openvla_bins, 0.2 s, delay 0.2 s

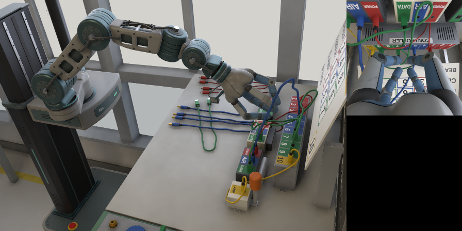R 277 -21 1009, 81 57 9, 57 -82 1, 26, tips 0 -22 156, 23 0 156, 0 23 156, -20 0 156. Base. Camera 1634, -12 -80 -59

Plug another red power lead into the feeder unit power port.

109 110 155 134 111 139 26 128 122 130 134 128 132 128 136 132 118 128 132 128 128 128
